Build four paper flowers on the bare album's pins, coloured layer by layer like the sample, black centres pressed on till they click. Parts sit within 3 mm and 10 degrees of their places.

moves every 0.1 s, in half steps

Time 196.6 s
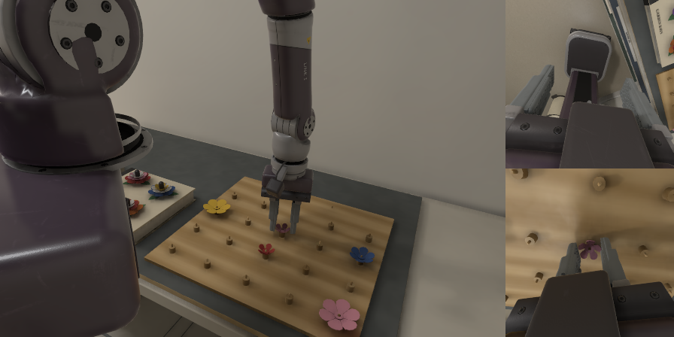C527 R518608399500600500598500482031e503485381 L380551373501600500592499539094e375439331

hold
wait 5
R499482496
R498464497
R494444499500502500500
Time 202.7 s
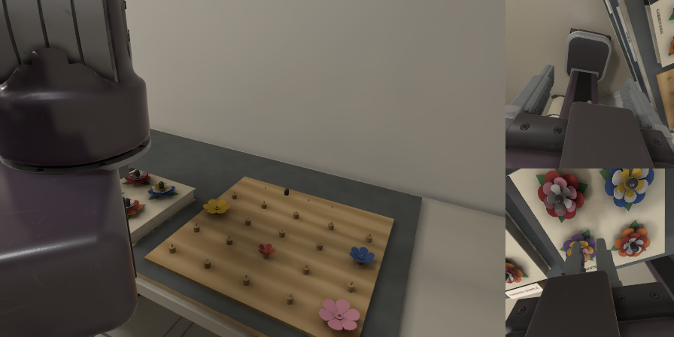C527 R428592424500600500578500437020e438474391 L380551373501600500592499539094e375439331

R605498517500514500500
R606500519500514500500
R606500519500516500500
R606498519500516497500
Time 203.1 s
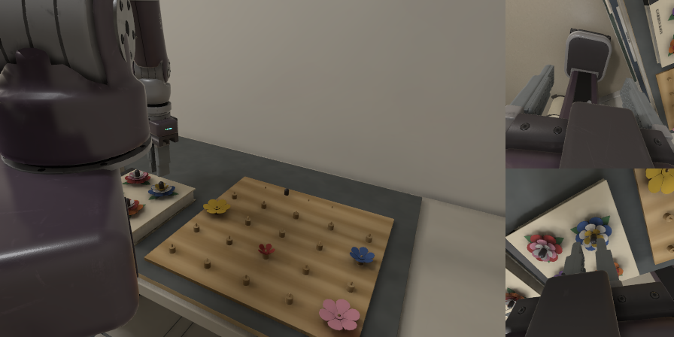C527 R450592428499600500571501429020e453474394 L380551373501600500592499539094e375439331

R605498517500516497500
R608498518502514499500
R606498519502514499500
R606500519500516497500
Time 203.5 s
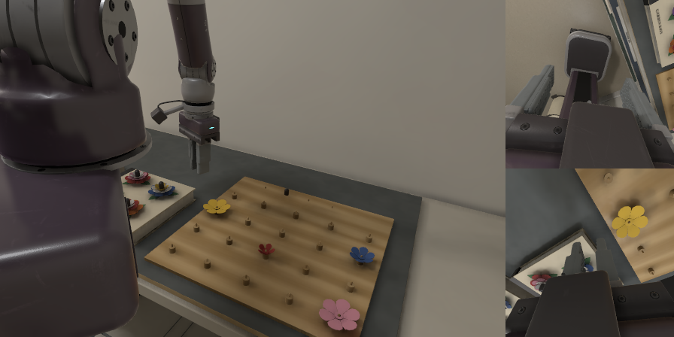C527 R472592433499600500563501422020e467476395 L380551373501600500592499539094e375439331

R606500519500516497500
R605502517499514498500
R605508517500514500500
R605516517502516499500
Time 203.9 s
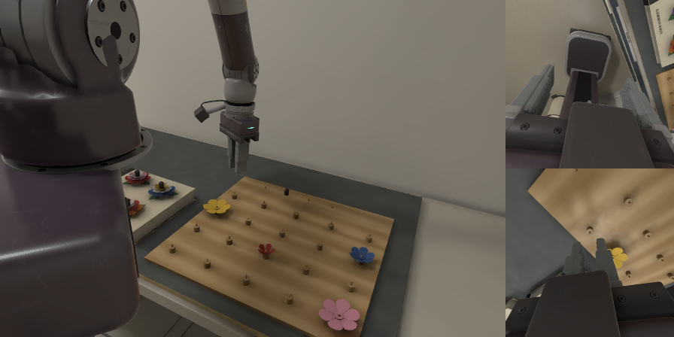C527 R494593437499600499554500416020e481482395 L380551373501600500592499539094e375439331

R603524519502516499500
R600528518500514497500
R592528517500514497500
R579524514500514497500
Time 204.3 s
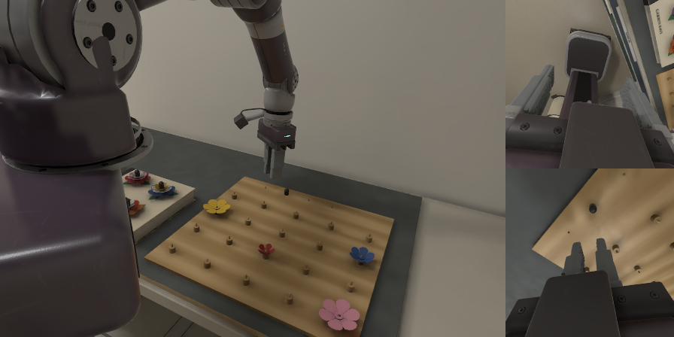C527 R516599441499600499544500410020e493495395 L380551373501600500592499539094e375439331

R560518509502514499500
R541514507503510498500
R520506502
R506500498502502499500
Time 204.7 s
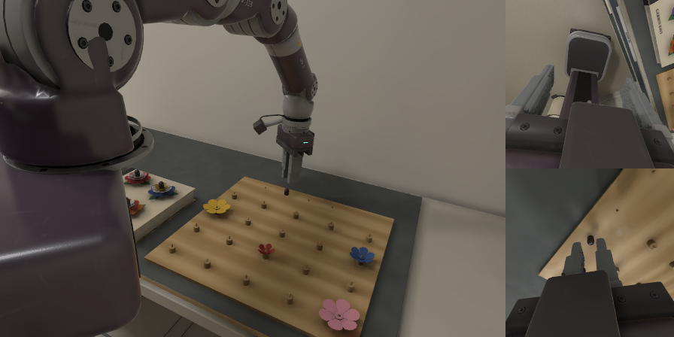C527 R525602443500600500538500407020e497503395 L380551373501600500592499539094e375439331

hold
R499498498
R499500498
R499508498
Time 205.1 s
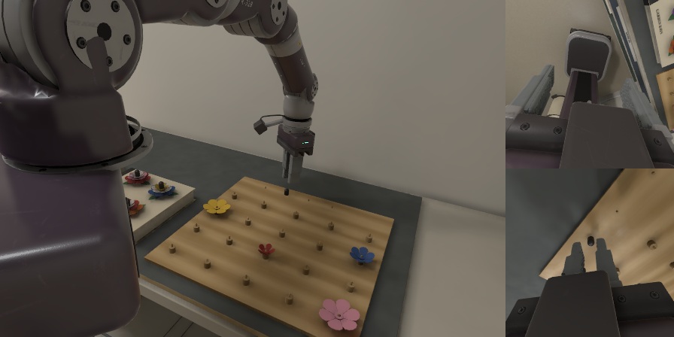C527 R525602443500600500537500407020e497503395 L380551373501600500592499539094e375439331

R499518498
R499524498
R499522498
R499520496
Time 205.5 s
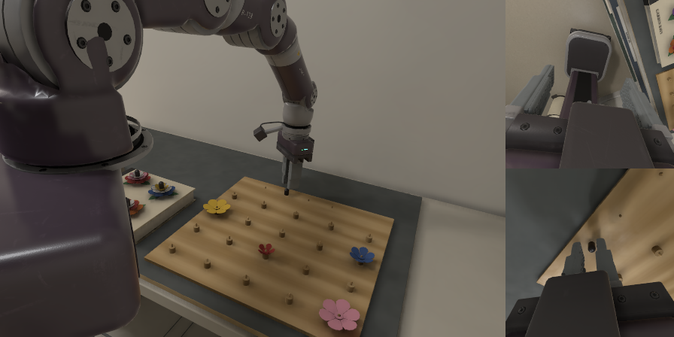C527 R525607443500600500537500407020e497508395 L380551373501600500592499539094e375439331

R499516496
R500512497
R499508498
hold
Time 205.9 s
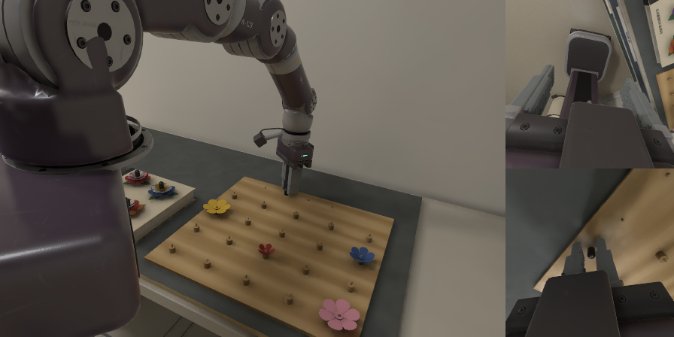C527 R525611443500600500537500407020e497511395 L380551373501600500592499539094e375439331

R499498498
R499496498500500500480
hold
hold
